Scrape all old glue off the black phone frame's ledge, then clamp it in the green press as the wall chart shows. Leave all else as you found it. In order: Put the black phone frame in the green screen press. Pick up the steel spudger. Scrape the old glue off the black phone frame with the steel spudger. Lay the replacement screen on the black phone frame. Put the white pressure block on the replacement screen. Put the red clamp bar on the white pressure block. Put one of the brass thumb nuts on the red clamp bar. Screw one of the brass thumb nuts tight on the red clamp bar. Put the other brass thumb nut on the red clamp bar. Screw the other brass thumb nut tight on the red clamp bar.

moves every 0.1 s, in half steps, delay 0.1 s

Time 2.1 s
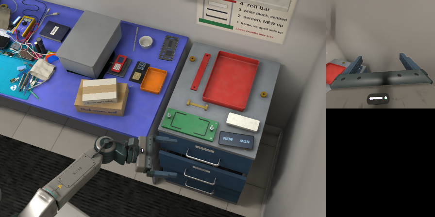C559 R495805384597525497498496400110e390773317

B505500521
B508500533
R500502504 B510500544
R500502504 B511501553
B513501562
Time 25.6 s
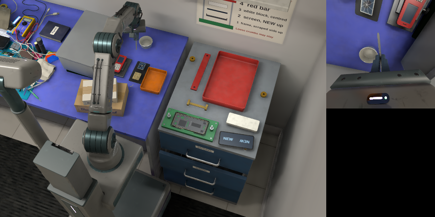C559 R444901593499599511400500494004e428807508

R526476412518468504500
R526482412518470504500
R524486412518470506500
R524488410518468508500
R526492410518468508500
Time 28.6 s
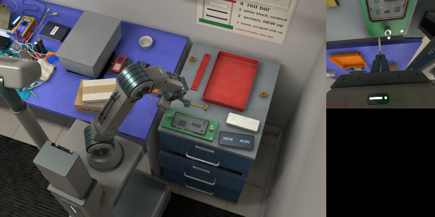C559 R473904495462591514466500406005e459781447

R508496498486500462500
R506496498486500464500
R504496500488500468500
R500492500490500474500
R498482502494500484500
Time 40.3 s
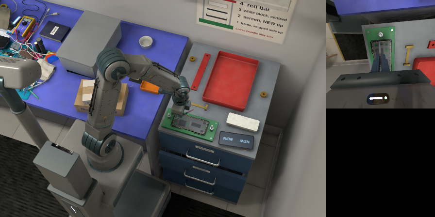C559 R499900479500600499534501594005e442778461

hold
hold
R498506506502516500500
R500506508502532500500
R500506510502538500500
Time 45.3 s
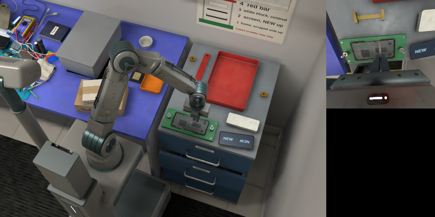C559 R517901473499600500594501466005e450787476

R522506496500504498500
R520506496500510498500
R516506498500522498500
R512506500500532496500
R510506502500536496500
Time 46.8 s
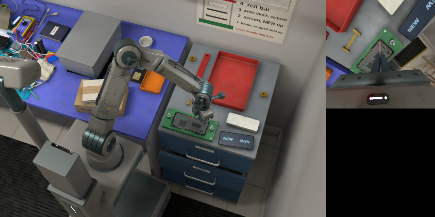C559 R522901474499600501541501409004e452793485

R500508504498540498500
R500508504500540500500
R500508504498538500500
R500506504498538498500
R498506502498538498500
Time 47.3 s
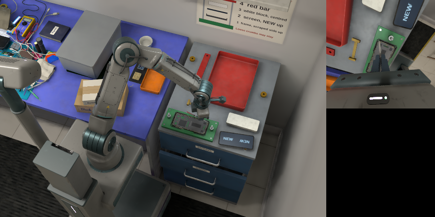C559 R521901476500600501508501400004e450796489

R496506492498524500500
R494506484
R494506478
R494504476498502500500
R494504476
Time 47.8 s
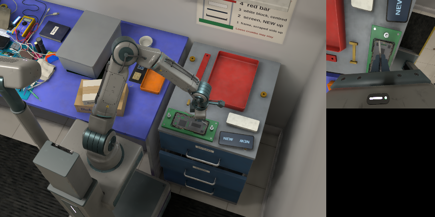C559 R520901474500600501494501400005e449796491

R494506476
R494504476
R496504476
R496504478
R494504478
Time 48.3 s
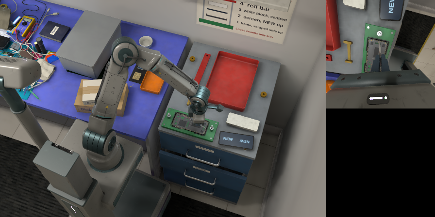C559 R518901469500600501494501400005e449794488

R496504484
hold
hold
R504506502
R506506510498502500500
R508506518
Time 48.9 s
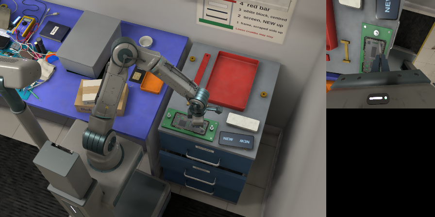C559 R517901467500600501493501400004e449794488

R510506522
R510506522
R510506522
R510508524
R510506522502498498500
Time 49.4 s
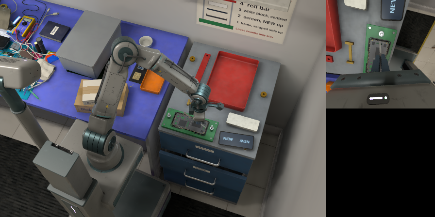C559 R519901471499600499492499400005e448796491

R510506518502490498500
R512506514502480498500
R512506510502470498500
R512506506500464500500
R510508502500460498500
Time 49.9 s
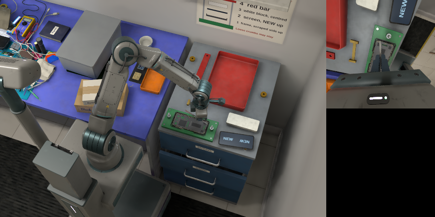C559 R521901475499600500505500400005e449796491

R506508498502460498500
R506508498502460498500
R506508498502460500500
R506508500502458500500
R504508498502458500500
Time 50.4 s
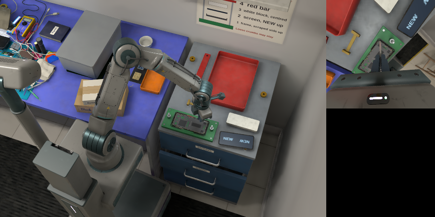C559 R522901474500600499539499408004e451794487

R504506496502460500500
R504506498502460500500
R504506498502460500500
R502506498502458500500
R500506498500458500500
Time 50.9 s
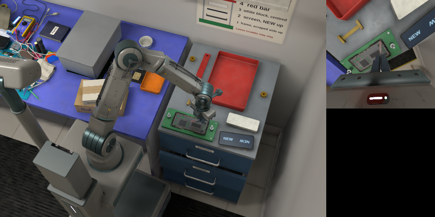C559 R523901472500600499567499426004e453792482

R496506500502460502500
R494506502502460502500
R492506502500462502500
R486506506500470502500
R482506510502482502500
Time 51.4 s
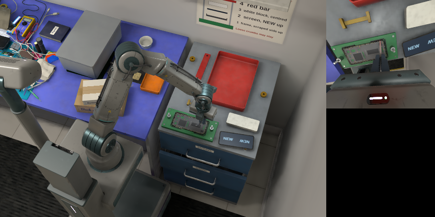C559 R523901471501600499590499457005e454789477

R480504512502492502500
R478504512
R476506512
R476506512
R476506512
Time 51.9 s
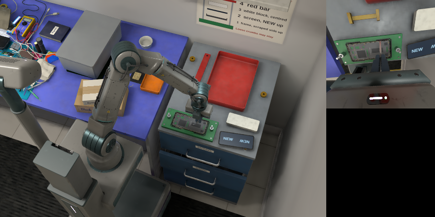C559 R518901473501600499593499464005e451787476

R476506512
R476506512
R476506512
R476506512
R478506512
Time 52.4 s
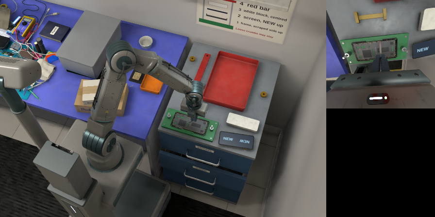C559 R513901474501600499593499464005e447785476

R476506512
R474506514
R476506514
R478506512
R476506512
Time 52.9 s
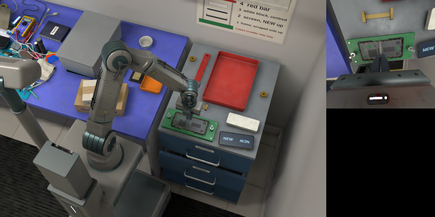C559 R508901476501600499593498464005e443784475

R476506512
R484506510
hold
hold
R486506508
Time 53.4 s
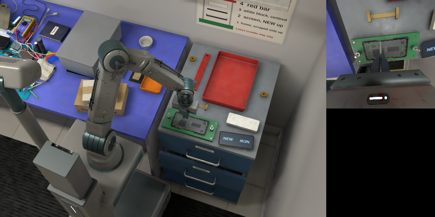C559 R505901478501600499593499464005e441783475

R478506510
R474506512
R476506512502496502500
R478506512502492502500
R480506512502486502500
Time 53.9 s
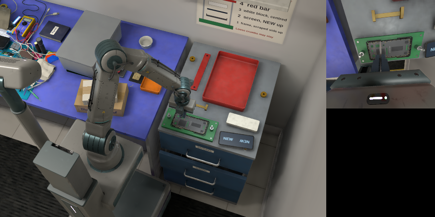C559 R501901479501600499594499465005e438781474

R484506510500474504500
R488506510500464504500
R490508510502460504500
R488508510502458502500
R488508512502458502500
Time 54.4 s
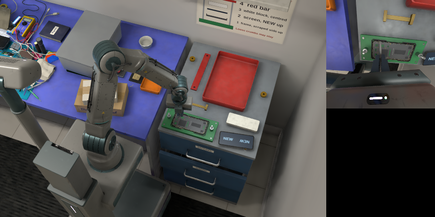C559 R498901480501600499599499487005e437780472

R488508514502460504500
R494508512502460504500
R496508510502458504500
R500508508502458504500
R502508506502460502500
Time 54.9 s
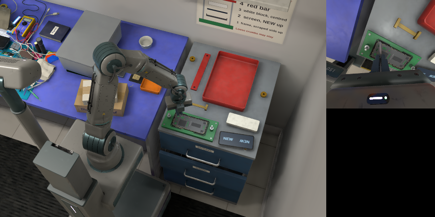C559 R497901482501600499597499524004e438779469

R500508506500460502500
R498508506500458502500
R500508504500458504500
R502508502500460504500
R502508502498460502500
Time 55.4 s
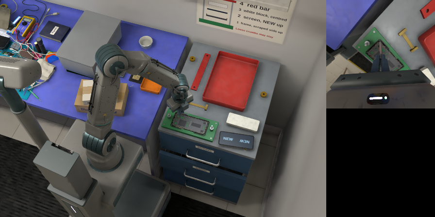C559 R499901483501600500582499557004e440779467

R500508502498458502500
R500508502498458502500
R500508498498460502500
R498508494498460502500
R496506492498460502500
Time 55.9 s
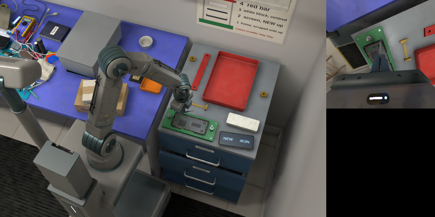C559 R500901484501600501557499582005e443779465

R492506488496468502500
R490506486498478502500
R488506480498488502500
R488506478
R490506486
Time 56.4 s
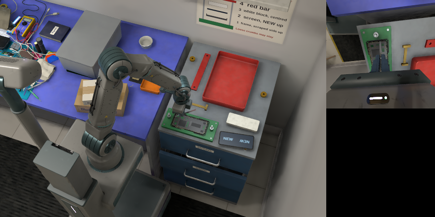C559 R500901481501600501536499593005e443778462

hold
hold
hold
R494506492498484502500
R492506490498468502500
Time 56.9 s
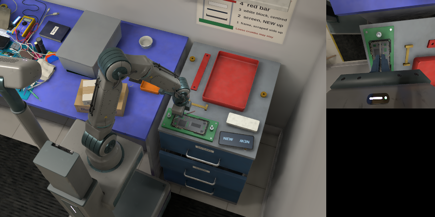C559 R499901480501600501535499594004e443778461

R492506490498462502500
R490506492498460502500
R490506490498460502500
R488506490498460502500
R488506494498462502500
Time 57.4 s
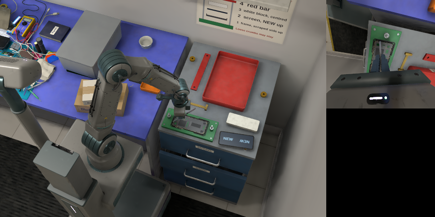C559 R498901478501600501504499600005e443777458

R490506498498462502500
R492506500498460502500
R494508502498460502500
R494508502496460502500
R494506502496460502500
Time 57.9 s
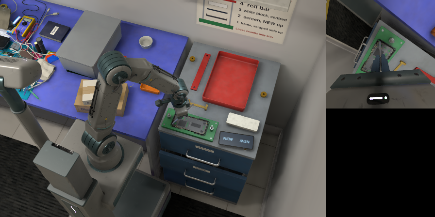C559 R497901478501600501469499595004e444777456

R494506502498462500500
R494506504498462500500
R496506502498460500500
R496506502498460500500
R496506502498460500500
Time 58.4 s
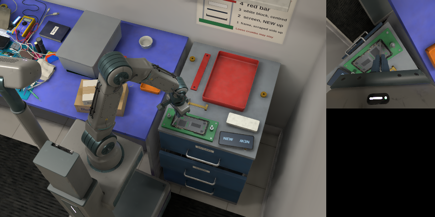C559 R496901480500600501441500581004e444777456

R498506502498460500500
R500506502498460500500
R502506500498460498500
R506506498498462498500
R508504494498464498500
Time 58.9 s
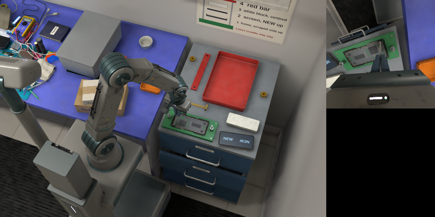C559 R496901481499600500416499554005e445777455

R512504492498474500500
R516504490
R518506490
R520506488
R520504488500498498500
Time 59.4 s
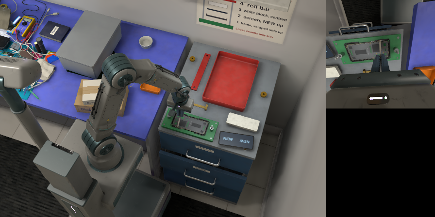C559 R499901480499600500407499535005e448777454

R520504488
R520504488
R520506488
R520506488
R520506488
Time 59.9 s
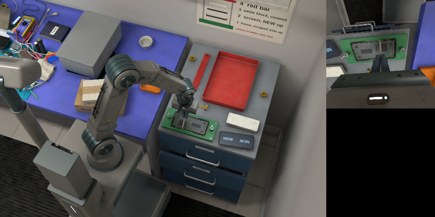C559 R504901479500600501406500535005e450778454

R520506486
R520506486
R520506486
R520506488
R520506488
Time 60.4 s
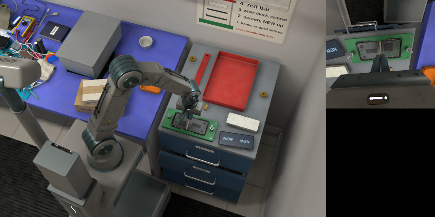C559 R509901477500600501406499535005e453780454

R520506486
R520506486
R520506486
R514506490
hold
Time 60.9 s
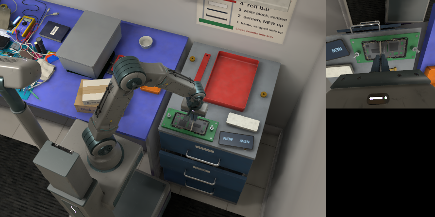C559 R514901475500600501406499535005e456781454

hold
hold
R510506492
R520506492
R522506490
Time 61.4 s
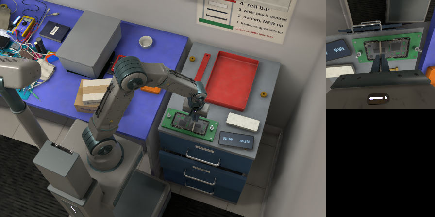C559 R516901474500600501406499535005e457781454

R520506490498498500500
R518506490498494500500
R518506490498488498500
R512506490498476498500
R508504490498466498500
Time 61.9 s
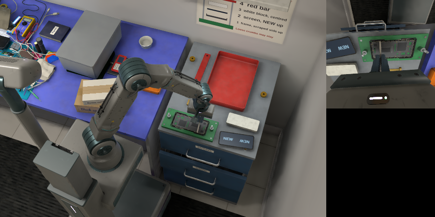C559 R521902473500600501404499529005e460783454

R508506490498460498500
R508506488498460498500
R508506488498460500500
R508506488498460500500
R502506490498460498500
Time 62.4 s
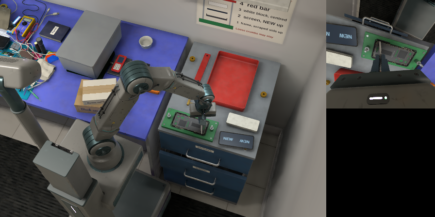C559 R523901471499600501400499494004e462783451

R496506492498460498500
R496506492498460498500
R498506492498460498500
R496506494498460498500
R496506494498460498500
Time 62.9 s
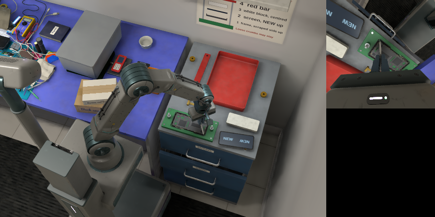C559 R521901470499600500409499459004e462783448

R498506496500458498500
R498506496500458498500
R496506496500460498500
R498506496500460498500
R498506498502460498500
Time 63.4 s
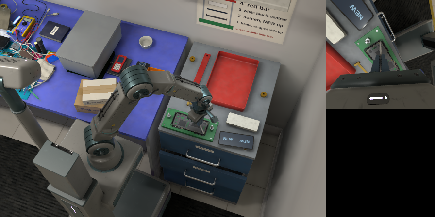C559 R519902469499600499430499429005e462782445

R500506500502458498500
R500506504502458498500
R504506508502460498500
R506504512502468498500
R508504516502478498500
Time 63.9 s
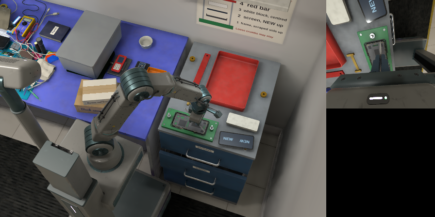C559 R518902469499600499456499410005e463782443

R508506518
R510506518
R508504512
R506504506
hold
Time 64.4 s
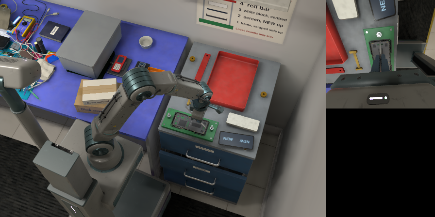C559 R520902473499600499465499406004e464783444

hold
R500506496
R498506488
R498506486500512498500
R498506488498526500500
R500506490498532500500
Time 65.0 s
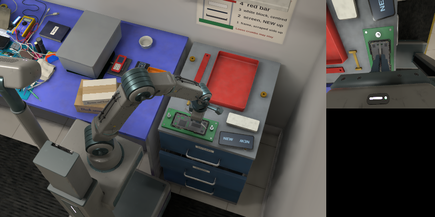C559 R519902472500600501462501407004e463783443

R500506488498532500500
R500506490498522500500
hold
hold
R500506494498474500500e500500502
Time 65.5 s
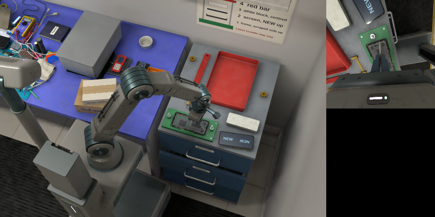C559 R519902471500600501445501417004e462782444

R500506494498452500500
R502506504498464500500
R506506514500486500500
R510506518500494498500
R510506518502492498500
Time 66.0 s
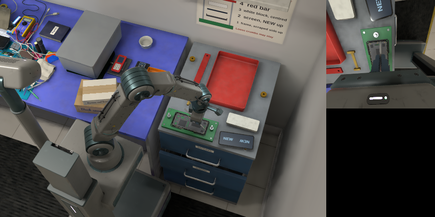C559 R519902471499600499464499407005e463783444

R508506514502482498500
R508506510502470498500
R508506508502466498500
R508504506502466498500
R508506506502464498500
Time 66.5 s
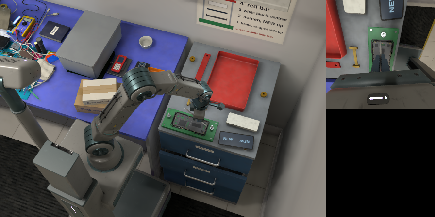C559 R520902474499600499482499402005e465784444

R508506504502466498500
R506506504500480498500
R506506504500492500500
hold
hold
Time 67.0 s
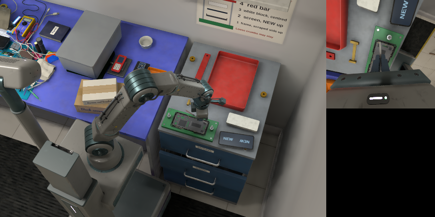C559 R521902475499600499504499400004e466784443

R502506502502512498500
R502506504502526498500
R500506502500532498500
R500506500500534500500
R498506494500536500500
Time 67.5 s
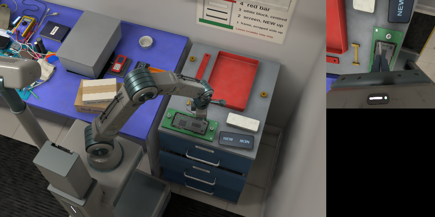C559 R521902476500600500492500400004e466784444

R498506490498536500500
R496506484498524500500
R494506480498512500500
R494506476498510500500
R496504480498512500500
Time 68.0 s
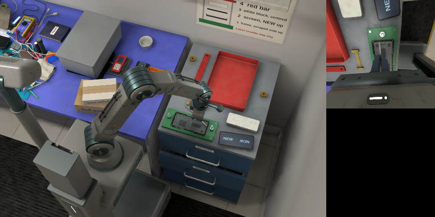C559 R520902474500600501467501406005e464783444

R498506482498522502500
R500506486498532502500
R500506486496538500500
R500506486496540500500
R502506484498538500500
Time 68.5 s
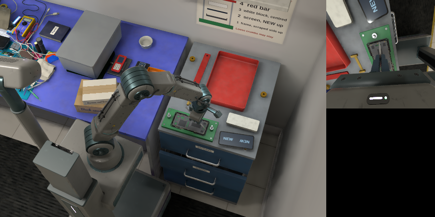C559 R519902471500600501447501415005e462782444

R502506486498538500500
R504508488496540500500
R504508492498540502500
R506508494498538502500
R504508496498540502500
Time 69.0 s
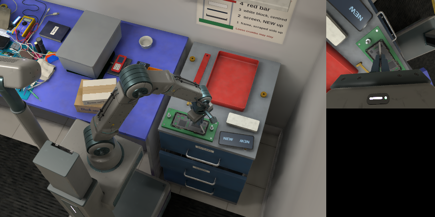C559 R520902470500600501421501438004e462782446

R504508496496540500500
R504508496496538500500
R504508498498538502500
R504508498500540502500
R502508498498540502500
